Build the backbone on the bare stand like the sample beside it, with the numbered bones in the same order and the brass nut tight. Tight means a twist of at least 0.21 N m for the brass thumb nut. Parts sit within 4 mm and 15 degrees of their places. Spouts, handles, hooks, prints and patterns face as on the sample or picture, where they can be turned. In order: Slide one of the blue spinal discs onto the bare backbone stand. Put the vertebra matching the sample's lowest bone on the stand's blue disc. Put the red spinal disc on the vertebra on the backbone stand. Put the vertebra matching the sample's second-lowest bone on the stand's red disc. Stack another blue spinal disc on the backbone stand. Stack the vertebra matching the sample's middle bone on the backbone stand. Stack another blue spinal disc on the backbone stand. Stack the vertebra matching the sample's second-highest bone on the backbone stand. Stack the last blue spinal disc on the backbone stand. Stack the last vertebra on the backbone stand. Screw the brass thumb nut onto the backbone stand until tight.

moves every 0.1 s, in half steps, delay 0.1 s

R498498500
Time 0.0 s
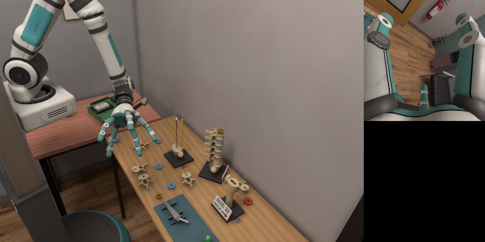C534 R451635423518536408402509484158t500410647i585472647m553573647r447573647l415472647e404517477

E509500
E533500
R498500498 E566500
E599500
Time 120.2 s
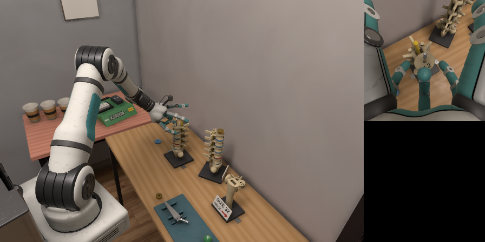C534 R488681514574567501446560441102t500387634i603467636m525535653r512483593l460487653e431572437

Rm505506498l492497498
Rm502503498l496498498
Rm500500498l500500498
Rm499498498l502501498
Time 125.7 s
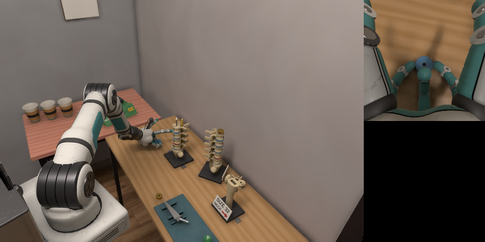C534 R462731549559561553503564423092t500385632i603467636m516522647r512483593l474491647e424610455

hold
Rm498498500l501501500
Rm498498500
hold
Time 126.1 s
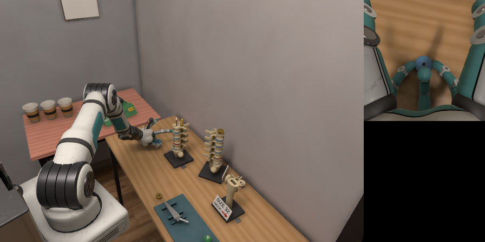C534 R462731549559561553503564423091t500385632i603467636m515520647r512483593l473491647e424610455

Rm497497500
hold
Rm496496498l503502500
Rm496496497
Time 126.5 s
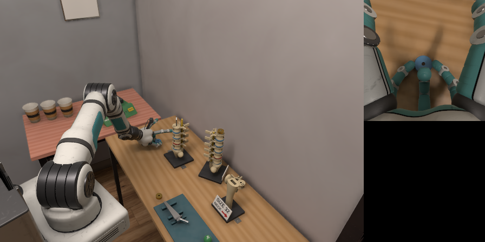C534 R462731549559561553503564423090t500385632i603467636m514519648r512483593l473491647e424610455

Rm496497498l503502500
Rm496498498l503503500
hold
Rl503504499
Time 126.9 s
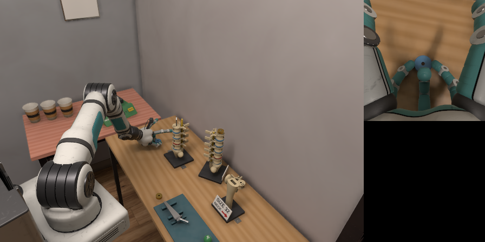C534 R462731549559561553503564423090t500385632i603467636m513519647r512483593l473490649e424610455

hold
R500498497
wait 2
R500486497
R501470494
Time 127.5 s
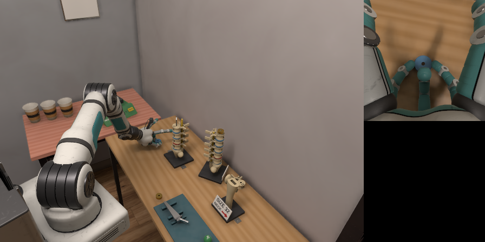C534 R462731549559561553503564423090t500385632i603467636m513519647r512483593l473490649e424610455

R501440489498498504500
R505414481495498507500
R508400465492496506500
R509400454491492508500
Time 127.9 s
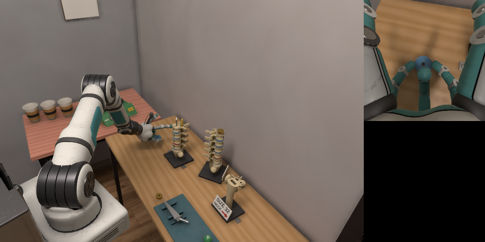C534 R462720547557564552502562422090t500385632i603467636m513519647r512483593l472492649e425599452

R511400447492492506500
R512402444494494505500
R514404440494494502500
R515406439496494501500
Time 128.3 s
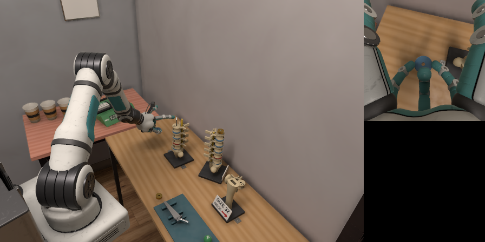C534 R464700537551569552504558419090t500385632i603467636m513519647r512483593l472492649e427576441

R520410435500496500500
R526416430
R531422427503502497500
R535428423507502497500
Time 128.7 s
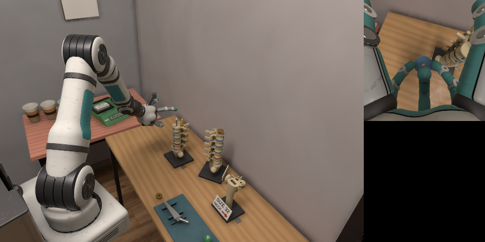C534 R468681523549569553506558419090t500385632i603467636m513519647r512483593l472492649e429559425

R544432424509504495500
R549436430509504492500
R547448457507504492500
R540464486505504493500
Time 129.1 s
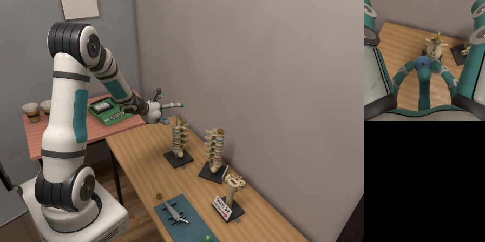C534 R477666508552564556507562422090t500385632i603467636m513519647r512483593l472492649e430548408

R524482501
R508494501
hold
hold
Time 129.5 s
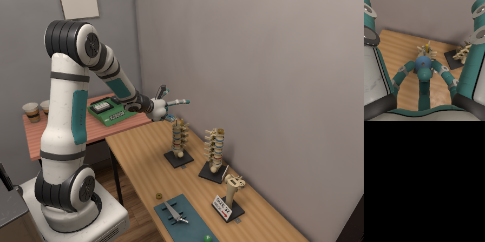C534 R482661507555561557508564423090t500385632i603467636m513519647r512483593l472492649e431546405

hold
hold
R511498507503500503500
R524498517504500505500
R530500522505500503500
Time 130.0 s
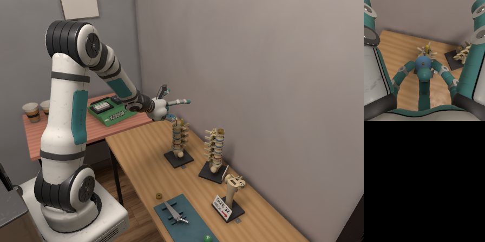C534 R484661508554562557507565424090t500385632i603467636m513519647r512483593l472492649e432547406

R529502523505500503500
R523504515504500505500
R515506509
R507508502503498500500
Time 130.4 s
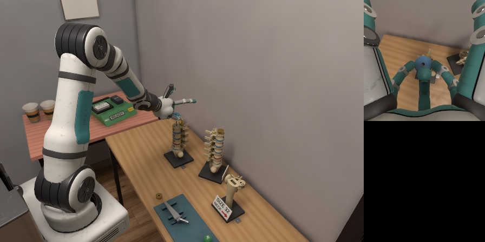C534 R490663513553562559505567426090t500385632i603467636m513519647r512483593l472492649e435549410

R502508499
R499510496
R499514496
R500522497
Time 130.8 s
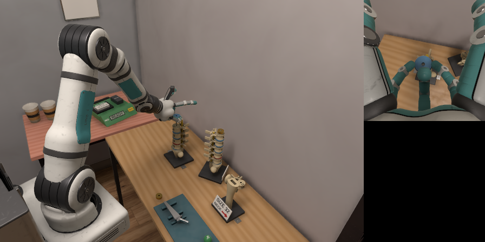C534 R490665513552561560505567426090t500385632i603467636m513519647r512483593l472492649e436550411

R500530497
R500540497
R499546498
R500536497
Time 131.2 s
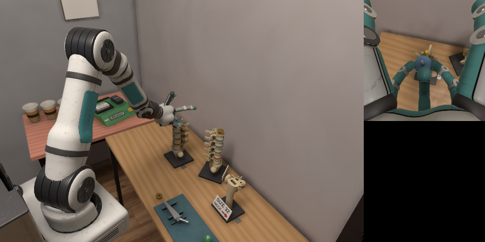C534 R490673513552561560505567426090t500385632i603467636m513519647r512483593l472492649e437553415

R499520496
R499506496
hold
R500498497
hold
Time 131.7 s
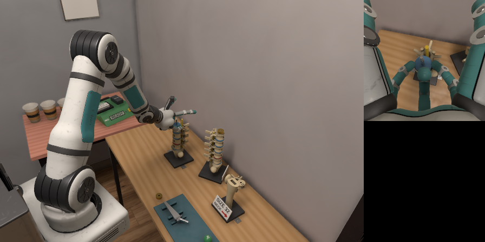C534 R490677513552561560505568426090t500385632i603467636m513519647r512483593l472492649e439556419

Rm502503499l497499499
hold
hold
Rm502503500l496499500
Rm502502499l497499499
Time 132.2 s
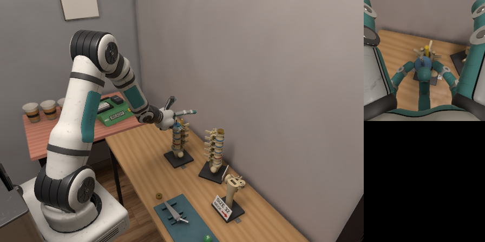C534 R490677513552561560505567426092t500385632i603467636m515522646r512483593l470491648e439556419

Rm502502499l497498499
Rm502502499l497498499
Rm503503500
Rm503504500l497499499
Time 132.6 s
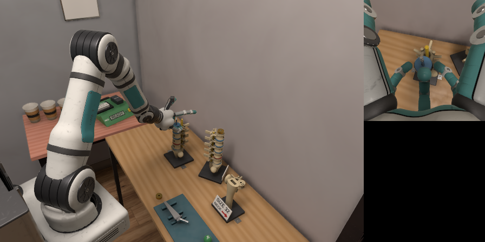C534 R490677513552561560505567426094t500385632i603467636m517524645r512483593l466489647e439556419

Rm503504501l496499500
Rm503504501l496499500
Rm503505501l495498500
Rm503504500
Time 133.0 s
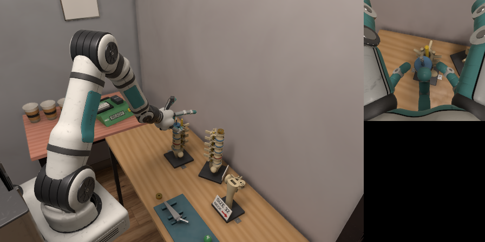C534 R490677513552561560505567426098t500385632i603467636m521528646r512483593l462488647e439556419

R499498496t500502502m504506501
R490496488m503504500
R479490474
R465478459
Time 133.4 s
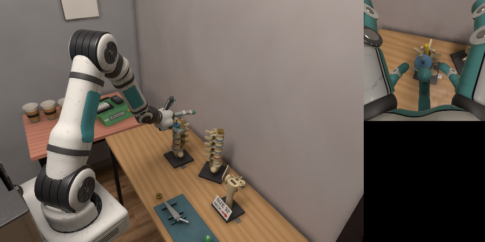C534 R488677512552561560505567426101t500386633i603467636m524534647r512483593l459487647e438555419

R454470450
R454466452
R465470459
R481482477
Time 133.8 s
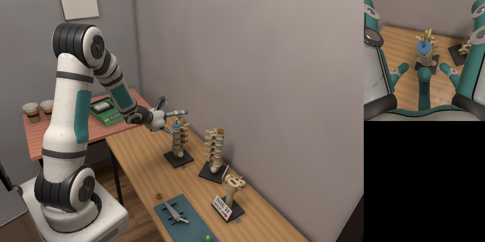C534 R479671502552561560506568427101t500387634i603467636m525534646r512483593l459487647e433549410

hold
R499498498
hold
R500498497
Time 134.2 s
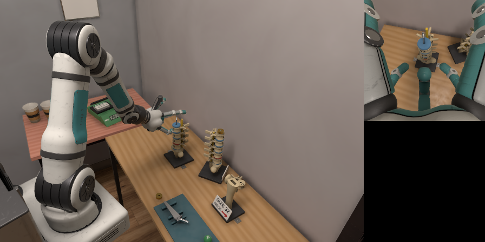C534 R478669501552561560505568426101t500387634i603467636m525534646r512483593l459487647e431547407

Rt500512508i493502505m498497500l504501500
Rt500521511i482505509
Rt500527513i482505509
Rt500536512i482506508
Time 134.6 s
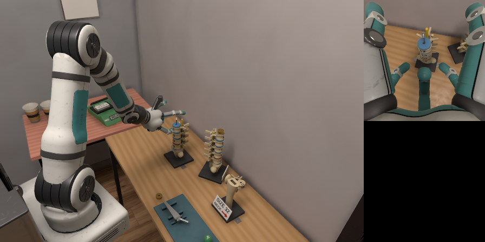C534 R478669501552561560505567426090t500402643i593470642m523532646r512483593l462487646e431547407

Rt500536508i481506506
Rt500532503i481506505
Rt500522499i481506504
Rt500517496i481506502
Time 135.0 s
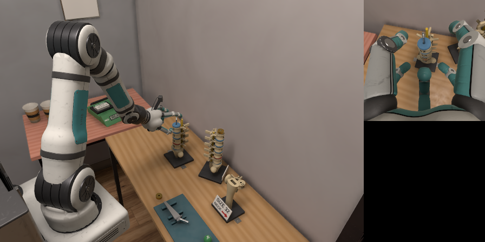C534 R478669501552561560505567426062t500443652i571477649m523532646r512483593l463488646e431547407

Rt500515495i481506501
Ri481506500
Ri484505499
Ri488504498
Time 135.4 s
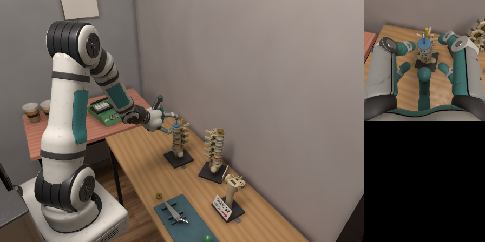C534 R478669501552561560505567426050t500460647i549484651m523532646r512483593l463488646e431547407

Ri492503497
R503498495498500501500i494502497
R518502488491498502500
R539504479484494505500
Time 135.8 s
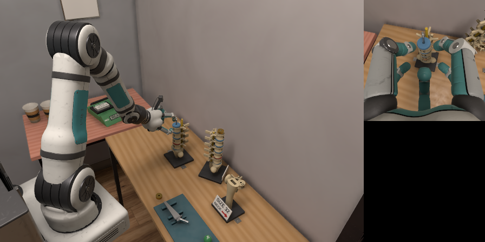C534 R478670500552562559505566425050t500461647i538487647m523532646r512483593l463488646e432547407

R561500464478488508500
R574490451476484509500
R577486446479480509500
R573486447482480509500
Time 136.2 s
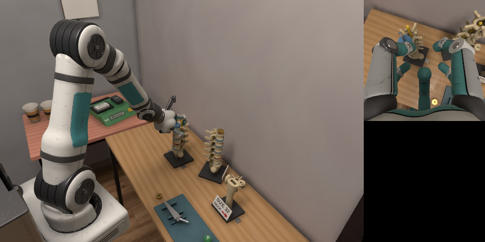C534 R491669492543573553510554417050t500461647i537488647m523532646r512483593l463488646e436545401

R557492456486484508500
R537494473494490505500
R523498481498494501500
R519498482500494500500
